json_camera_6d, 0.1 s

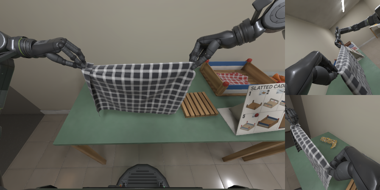R 190 -115 398, -46 77 45, -50 -64 58, 0, tips 15 37 125, 20 49 125, 4 48 126, -12 47 122, -28 49 109. L -232 -114 398, 64 44 63, -76 51 41, 0, tips 16 -42 124, 22 -52 126, 3 -46 126, -12 -47 121, -27 -48 109. Base. Head 0 48. Camera 622, 0 -67 -74
{"right": {"position": [0.190, -0.115, 0.398], "rotation": [-0.733, -0.034, -0.680, -0.505, -0.643, 0.577], "gripper": 0.000, "thumb": [0.015, 0.037, 0.125], "index": [0.020, 0.049, 0.125], "middle": [0.004, 0.048, 0.126], "ring": [-0.012, 0.047, 0.122], "little": [-0.028, 0.049, 0.109]}, "left": {"position": [-0.232, -0.114, 0.398], "rotation": [0.140, 0.737, -0.661, -0.756, 0.511, 0.409], "gripper": 0.000, "thumb": [0.016, -0.042, 0.124], "index": [0.022, -0.052, 0.126], "middle": [0.003, -0.046, 0.126], "ring": [-0.012, -0.047, 0.121], "little": [-0.027, -0.048, 0.109]}, "base": [0.000, 0.000, 0.000], "head": [0.000, 0.837]}

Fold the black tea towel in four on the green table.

{"right": {"position": [0.190, -0.116, 0.398], "rotation": [-0.733, -0.034, -0.680, -0.505, -0.643, 0.576], "gripper": 0.000, "thumb": [0.017, 0.055, 0.119], "index": [0.020, 0.040, 0.122], "middle": [0.004, 0.043, 0.123], "ring": [-0.012, 0.047, 0.122], "little": [-0.028, 0.049, 0.109]}, "left": {"position": [-0.233, -0.114, 0.397], "rotation": [0.141, 0.737, -0.661, -0.757, 0.511, 0.408], "gripper": 0.000, "thumb": [0.016, -0.053, 0.119], "index": [0.020, -0.039, 0.121], "middle": [0.004, -0.042, 0.124], "ring": [-0.012, -0.048, 0.122], "little": [-0.027, -0.049, 0.109]}, "base": [0.000, 0.000, 0.000], "head": [0.003, 0.835]}
